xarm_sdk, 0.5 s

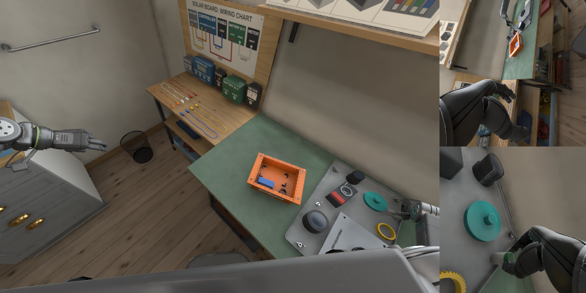R 237 -749 869, -25 -34 -91, 81 -58 0, 7, tips 13 25 105, 13 53 105, 5 37 55, -8 34 50, -18 33 45. L 496 401 1091, 42 3 -91, -9 100 0, 56, tips 13 -5 105, 20 -74 106, 5 -74 106, -8 -34 55, -18 -33 50. Base. Head -5 52. Camera 127 -7 1535, 61 -5 -79, -9 -100 0
right.set_servo_cartesian([237.3, -749.4, 869.3, -180.0, 24.9, 54.2])
right.set_gripper_position(75)
right.move_thumb(13.0, 25.3, 104.5)
right.move_index(13.4, 53.2, 105.3)
right.move_middle(5.4, 36.7, 54.9)
right.move_ring(-8.1, 33.6, 49.9)
right.move_little(-17.9, 33.4, 45.0)
left.set_servo_cartesian([496.3, 401.0, 1091.3, -179.8, 25.1, -175.0])
left.set_gripper_position(592)
left.move_thumb(12.8, -5.1, 104.6)
left.move_index(20.1, -73.7, 105.8)
left.move_middle(5.3, -73.9, 105.6)
left.move_ring(-8.5, -33.7, 55.4)
left.move_little(-18.3, -32.7, 50.4)
base.move(0.0, 0.0, 0.0)
head.move(-5.0, 52.2)

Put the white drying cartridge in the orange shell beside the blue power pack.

right.set_servo_cartesian([238.4, -746.7, 917.7, -180.0, 24.9, 54.2])
right.set_gripper_position(0)
right.move_thumb(14.8, 43.6, 98.2)
right.move_index(15.9, 36.2, 99.0)
right.move_middle(5.4, 37.8, 52.6)
right.move_ring(-8.1, 34.6, 47.5)
right.move_little(-17.9, 34.3, 43.7)
left.set_servo_cartesian([496.4, 401.0, 1091.3, -179.7, 25.2, -174.9])
left.set_gripper_position(595)
left.move_thumb(12.8, -5.4, 104.6)
left.move_index(20.1, -73.9, 105.8)
left.move_middle(5.4, -74.1, 105.6)
left.move_ring(-8.5, -33.7, 55.1)
left.move_little(-18.1, -32.7, 50.4)
base.move(0.0, 0.1, 0.0)
